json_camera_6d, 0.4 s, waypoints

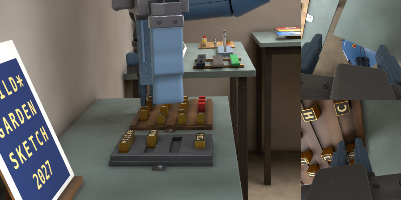R -4 1 1243, 5 98 21, -99 2 12, 16. L 9 -20 529, 5 97 22, -14 -21 97, 94. Base. Camera 1125, -5 -97 -22
{"right": {"position": [-0.004, 0.001, 1.243], "rotation": [-0.117, 0.218, -0.969, -0.992, 0.022, 0.125], "gripper": 0.016}, "left": {"position": [0.009, -0.020, 0.529], "rotation": [-0.988, 0.077, -0.131, -0.144, -0.210, 0.967], "gripper": 0.094}, "base": [0.000, 0.000, 0.000]}

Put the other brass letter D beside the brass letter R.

{"right": {"position": [-0.006, -0.031, 1.203], "rotation": [-0.117, 0.218, -0.969, -0.992, 0.021, 0.125], "gripper": 0.000}, "left": {"position": [0.010, -0.020, 0.529], "rotation": [-0.988, 0.076, -0.131, -0.144, -0.210, 0.967], "gripper": 0.094}, "base": [0.000, 0.000, 0.000]}
